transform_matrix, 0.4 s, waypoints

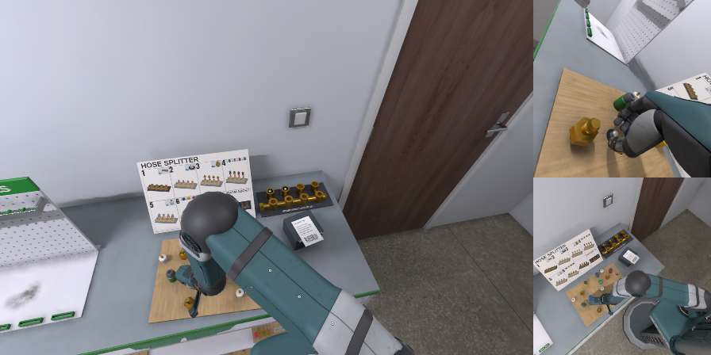R 370 424 34, 10 3 -99, 54 84 8, 21, tips 15 29 124, 24 65 125, 6 64 125. Base. Camera 20 172 928, 69 -1 -73, -2 -100 0
matrix: -0.835 0.541 0.103 0.370 0.546 0.837 0.034 0.424 -0.067 0.085 -0.994 0.034; gripper: 0.021; thumb: 0.015 0.029 0.124; index: 0.024 0.065 0.125; middle: 0.006 0.064 0.125
base: 0.000 0.000 0.000

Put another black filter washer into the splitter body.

matrix: -0.835 0.541 0.104 0.370 0.547 0.837 0.036 0.424 -0.068 0.087 -0.994 0.028; gripper: 0.015; thumb: 0.015 0.033 0.124; index: 0.024 0.060 0.125; middle: 0.006 0.060 0.125
